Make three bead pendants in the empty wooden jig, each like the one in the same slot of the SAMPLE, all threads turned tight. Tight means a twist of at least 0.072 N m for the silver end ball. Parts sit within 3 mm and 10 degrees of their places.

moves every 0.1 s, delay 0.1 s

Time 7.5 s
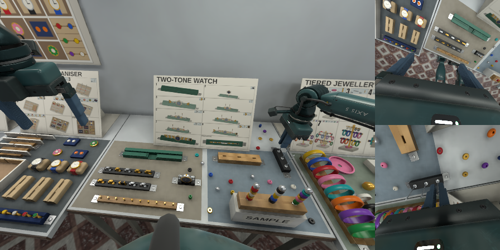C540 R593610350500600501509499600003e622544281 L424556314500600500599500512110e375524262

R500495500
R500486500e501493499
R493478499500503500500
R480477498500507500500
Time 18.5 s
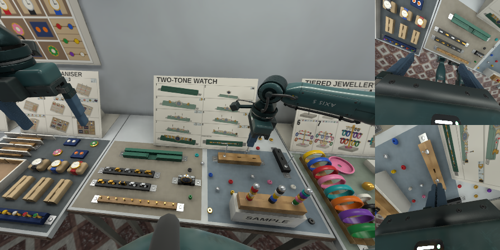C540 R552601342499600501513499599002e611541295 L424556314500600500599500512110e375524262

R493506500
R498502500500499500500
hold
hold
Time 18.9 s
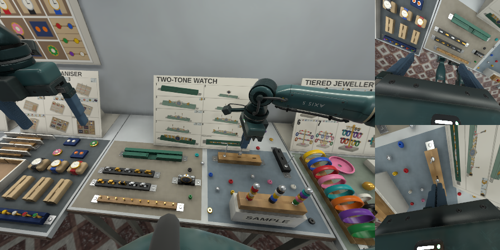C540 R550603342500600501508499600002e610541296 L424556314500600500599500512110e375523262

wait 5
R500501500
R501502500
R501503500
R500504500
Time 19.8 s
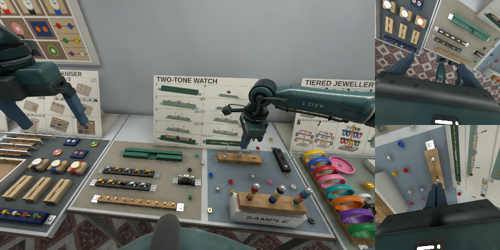C540 R550603342500600501508499600002e610541296 L424556314500600500599500512110e375523262

R500504500
R500503500
R500503500
R500504500
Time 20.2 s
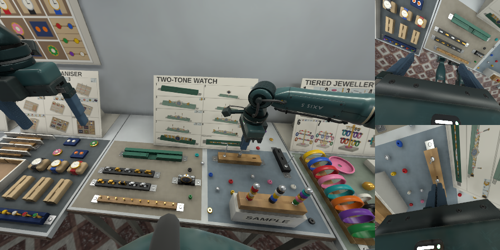C540 R550605342500600501508499600002e610541296 L424556314500600500599500512110e375523262

R500504500
R500504500
R500505500
R500506500
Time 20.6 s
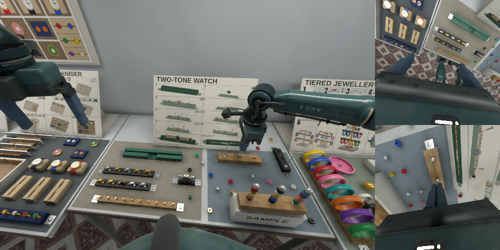C540 R550607342500600501508499600002e610542296 L424556314500600500599500512110e375523262

R500506500
R500505500
R500503500
hold
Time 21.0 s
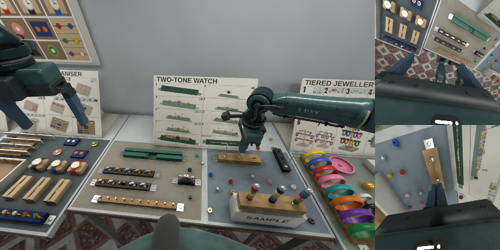C540 R550609342500600501508499600002e610543296 L424556314500600500599500512110e375523262

hold
R500500500500500500516
hold
hold
hold
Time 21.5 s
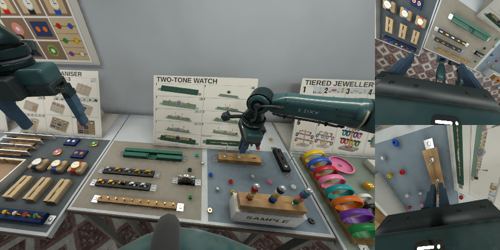C540 R550609342500600501508499600017e610543296 L424556314500600500599500512110e375523262

R500499500
R500491500
R501480499
R509471498
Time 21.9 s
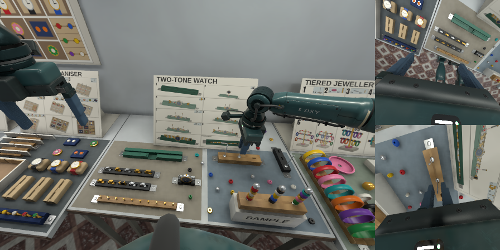C540 R550606342500600501508499600018e610542296 L424556314500600500599500512110e375523262

R520469496
R535480491
R548493488
R554499487
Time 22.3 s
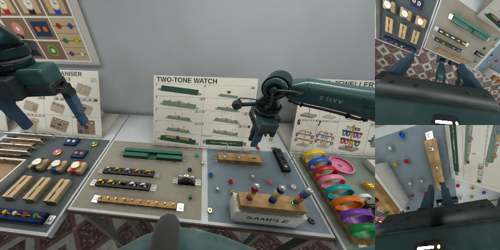C540 R561596339499600502508498600018e619540285 L424556314500600500599500512110e375523262

R554500487
R551501489
R545501490
R532505493
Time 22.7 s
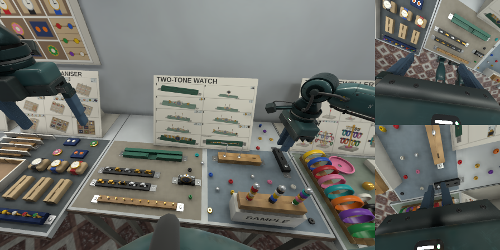C540 R584596334499600502508498600018e628541269 L424556314500600500599500512110e375523262

R519509495
R508507498
R502502500
hold
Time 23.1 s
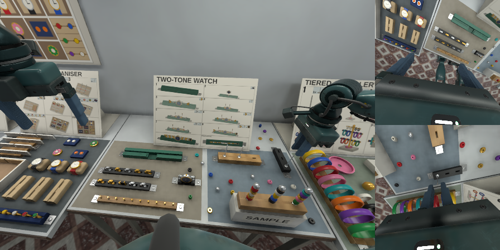C540 R592599332500600501508499600018e629542266 L424556314500600500599500512110e375523262

hold
hold
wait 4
R500506500
R500513499500499500500
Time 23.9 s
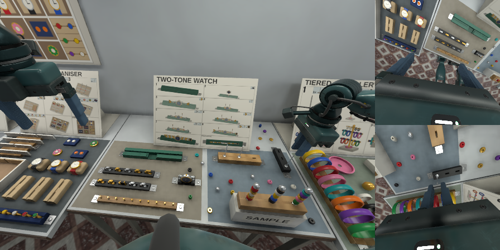C540 R592599333500600501508499600018e629542266 L424556314500600500599500512110e375523262

R500520499
R500523500
R500520500
R500514500
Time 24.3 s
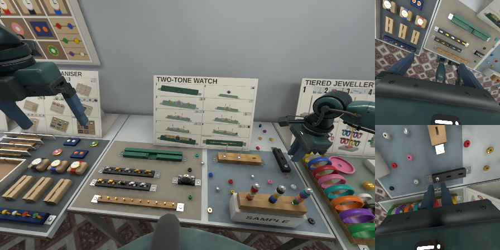C540 R592608332500600501508499600018e629543267 L424556314500600500599500512110e375523262

R500507500
hold
R500500500
hold
R500500500500500500482
hold
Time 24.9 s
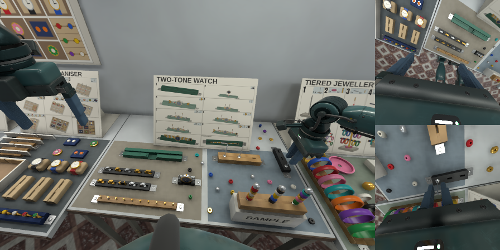C540 R592610332500600501508499600018e629544267 L424556314500600500599500512110e375523262

hold
hold
R500499500
R500491500
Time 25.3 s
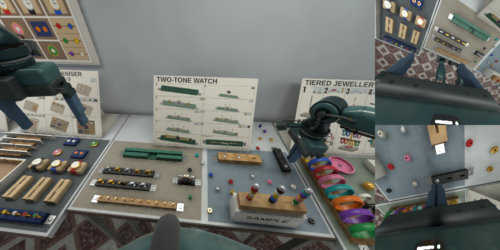C540 R592610332500600501508499600002e629544267 L424556314500600500599500512110e375523262

R499483501500501500500
R493478503500507500500e498493504 Le500500500
R486478504500513500500
R482485505500522500500
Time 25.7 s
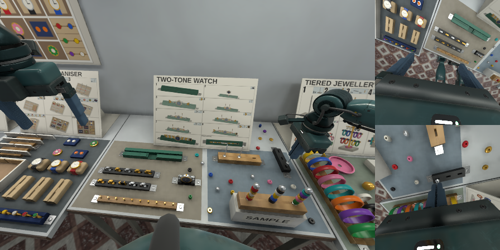C540 R590603333500600502515498599002e628541268 L424556314500600500599500512110e375523262

R482495505500529500500
R483500505500531500500
R484500505500532500500
R485500505500533500500
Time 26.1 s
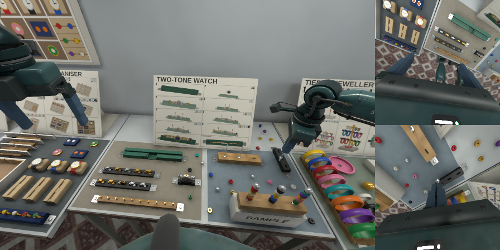C540 R582600335500600501554499584002e626541274 L424556314500600500599500512110e375523262

R485500505500532500500
R485500505500532500500
R484500505500533500500e493497512
R484500505500533500500e494496511
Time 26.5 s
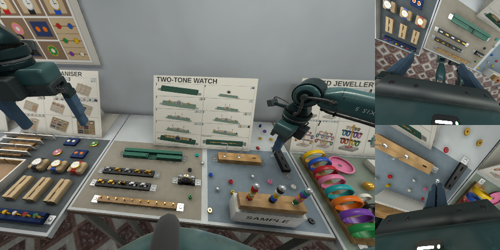C540 R575600337500600501587499548002e623541280 L424556314500600500599500512110e375523262

R484500505500532500500
R484500505500529500500
R485501505500525500500
R487505504500517500500
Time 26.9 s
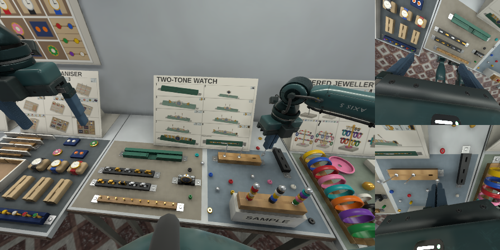C540 R568600339500600501600500505002e620540285 L424556314500600500599500512110e375523262

R489508503500509501500
R493507502500504501500
hold
R500500500
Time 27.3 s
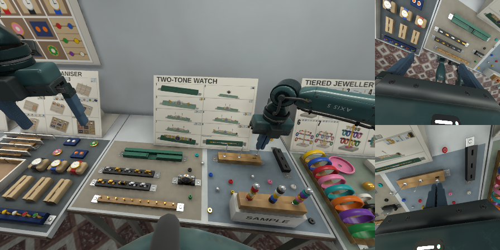C540 R564603341499600500600501492002e618541287 L424556314500600500599500512110e375523262

hold
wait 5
R500501500500500499500
R500502500
R500503500501500499500
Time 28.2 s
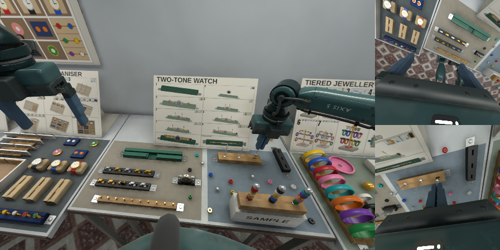C540 R564603341500600500600500492002e618541288 L424556314500600500599500512110e375523262

R500504500
R501504500
R500503500
R500503500
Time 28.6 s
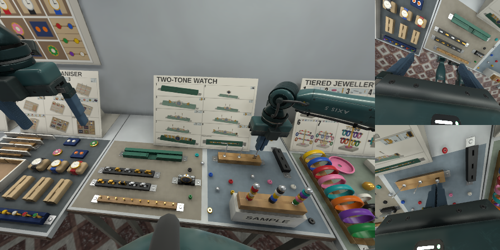C540 R564604341501600501600500492002e618542287 L424556314500600500599500512110e375523262

R500504500
R500504500
R500504500
R500505500
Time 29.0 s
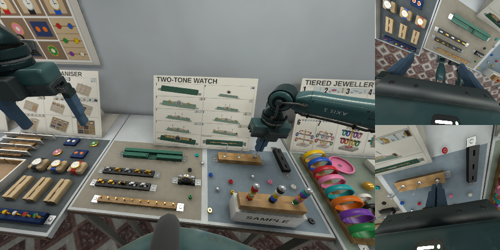C540 R564606341500600501600500492002e618542288 L424556314500600500599500512110e375523262

R500506500
R500506500
R500506500
hold
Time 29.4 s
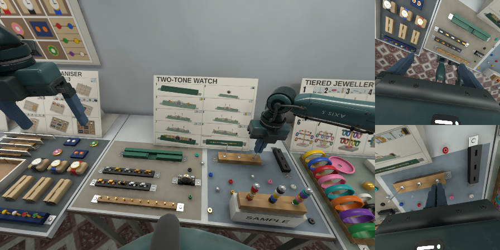C540 R564608341500600501600500492002e618543288 L424556314500600500599500512110e375523262

hold
hold
R500500500500500500527
hold
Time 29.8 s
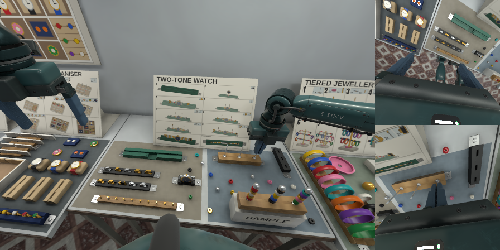C540 R564609341500600501600500492005e618543288 L424556314500600500599500512110e375523262

hold
hold
hold
hold
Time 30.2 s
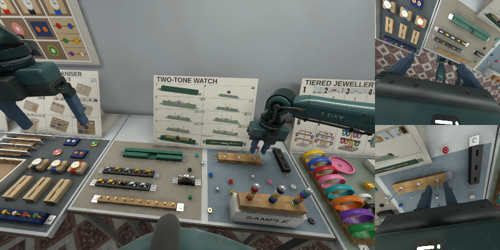C540 R564609341500600501600500492029e618543288 L424556314500600500599500512110e375523262

R500496500
R500488500
R498477498
R495468495
R485472488e498489502
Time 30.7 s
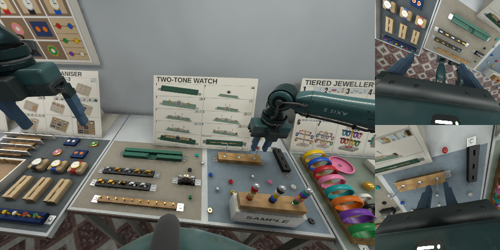C540 R564602340500600502600500492029e618541287 L424556314500600500599500512110e375523262

R472485477e496491505
R463497470e492496510
R460501468e490498513
R462508470
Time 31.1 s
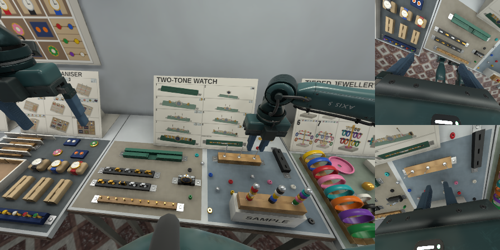C540 R551597330501600502600500492029e615538291 L424557314500600500599500512110e375524262

R466519472
R474529479
R485535488
R494533494
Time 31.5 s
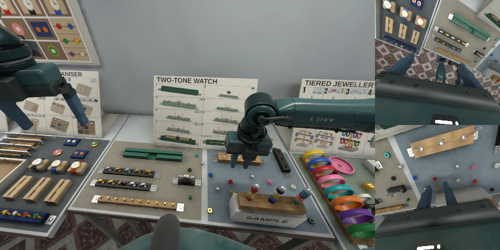C540 R538606319501600501600499492029e609543297 L424557314500600500599500512110e375524262

R498525498
R499515500
hold
R501501500
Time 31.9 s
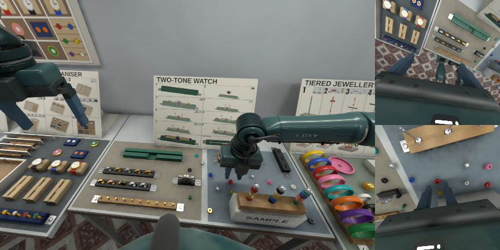C540 R537616318500600501600500492029e608546298 L424557314500600500599500512110e375524262

hold
hold
hold
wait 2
R500509500
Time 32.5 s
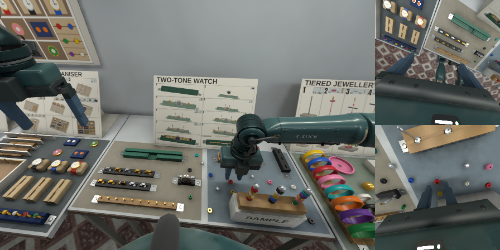C540 R537616318500600501600500492029e608546298 L424557314500600500599500512110e375524262

R499518500499500501500
R499520500e497507502
R500517501500500500500e498504502
R500510500
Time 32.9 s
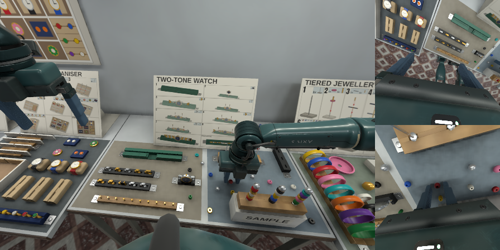C540 R537623318500600500600500492029e607549298 L424556314500600500599500512110e375524262

hold
hold
hold
R500499500500500500482
hold
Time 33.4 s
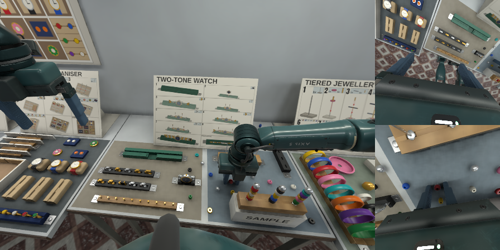C540 R537624318500600500600500492024e607549299 L424556314500600500599500512110e375523262

hold
hold
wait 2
R500496501
R500489501
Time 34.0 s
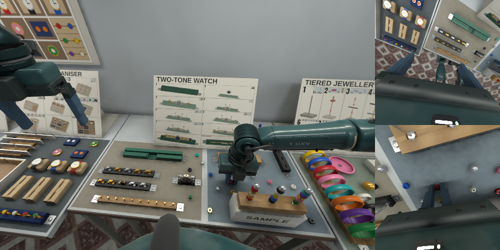C540 R537623318500600500600500492016e607549299 L424556314500600500599500512110e375523262

R500479500
R500469500
R500462505
R500459512
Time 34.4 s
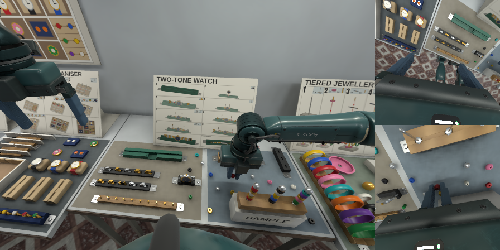C540 R537610319500600501600500492016e609544298 L424556314500600500599500512110e375523262

R499463522
R498472533e489485509
R497483539
R497492539
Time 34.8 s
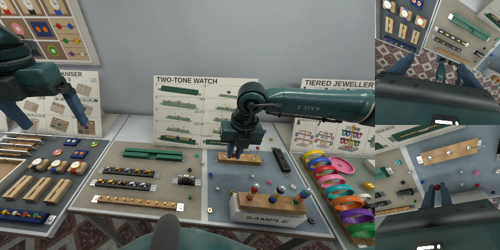C540 R536598332500600500600500492016e605538301 L424556314500600500599500512110e375523262

R498498532
R499500523
R500501514
R500500506
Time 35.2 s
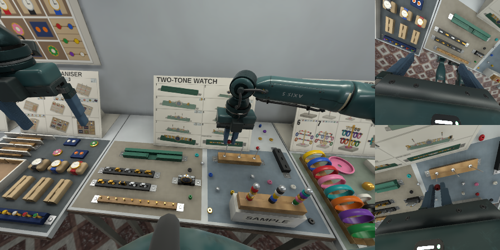C540 R535597343500600500600500492016e601539304 L424556314500600500599500512110e375524262

R500500501
hold
hold
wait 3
R500506500
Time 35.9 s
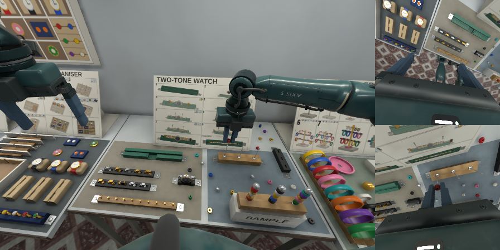C540 R535597343500600501600500492016e601539304 L424556314500600500599500512110e375524262

R500511500
R500512500
R500511500
R499515500
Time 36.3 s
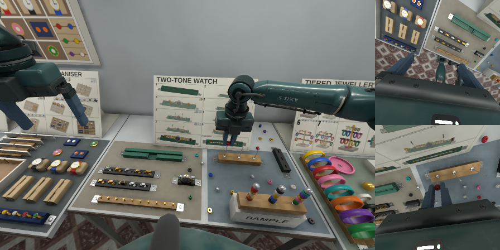C540 R535602343500600500600500492016e600541304 L424556314500600500599500512110e375524262

R499520500
R500526499
R500528500
R500524500
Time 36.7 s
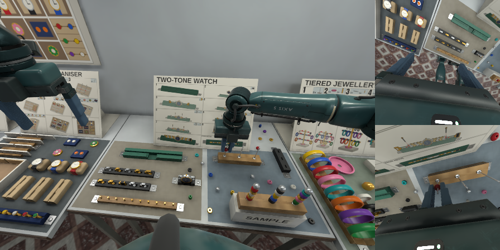C540 R535613343500600500600500492016e600545305 L424556314500600500599500512110e375524262

R500517500
R500509500
hold
hold
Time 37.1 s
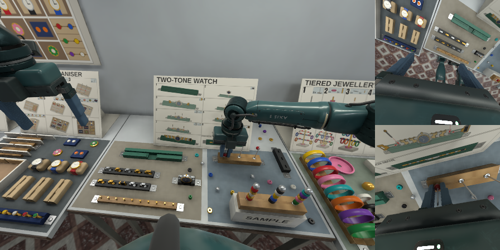C540 R535617343500600501600500492016e599547305 L424556314500600500599500512110e375524262

R501500500500500500514
hold
R500500500
hold
R500498500
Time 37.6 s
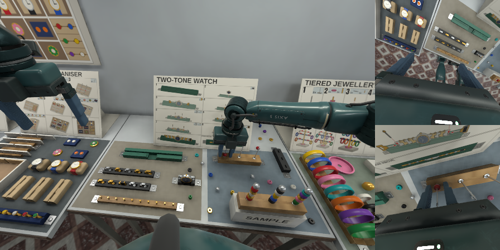C540 R535617343500600501600500492030e599547305 L424556314500600500599500512110e375524262

R500490500
R500479500e501488500
R500466500e503482500
R503457500
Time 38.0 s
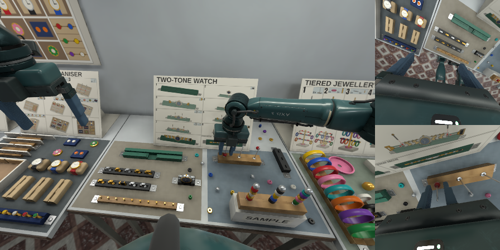C540 R535611343500600501600500492030e600543305 L424556314500600500599500512110e375523262

R518462499
R535474498
R548487497
R554496497
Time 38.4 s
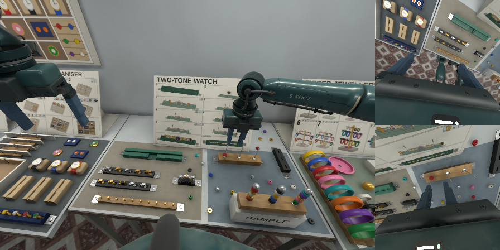C540 R546597342500600501600500492030e610539297 L424557314500600500599500512110e375524262

R556500498
R556501501
R554501510
R549501521
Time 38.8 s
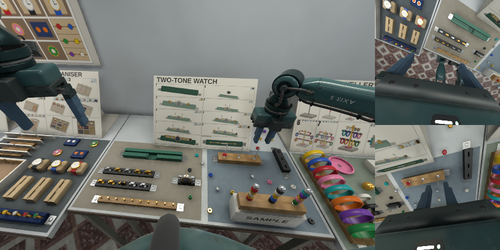C540 R570596343500600501600500492030e620540284 L424557314500600500599500512110e375524262

R535500535e494497508
R521501547
R508508552
R502519549
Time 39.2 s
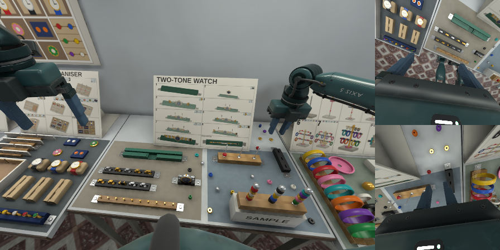C539 R585594362499600500600501491030e614537295 L424554318500600500599500512110e375521266

R499531536
R499539521
R499535510
R499525504
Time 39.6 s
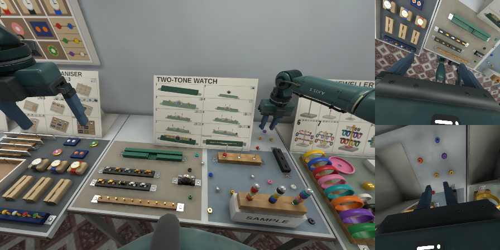C540 R584610372500600500600500492030e605546301 L424556314500600500599500512110e375523262

R498513501
hold
hold
hold
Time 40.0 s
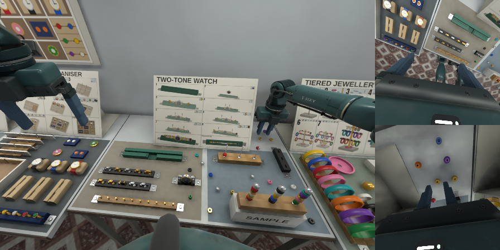C540 R584615373500600501600500492030e605547301 L424556314500600500599500512110e375523262

hold
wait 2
R500509500
R501517500
R501520500500500499500
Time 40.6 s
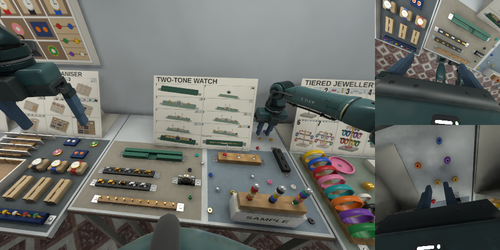C539 R585616376500600501600500491030e605546304 L425554318500600500599500512110e375521266

R500517500
R499511499
hold
hold
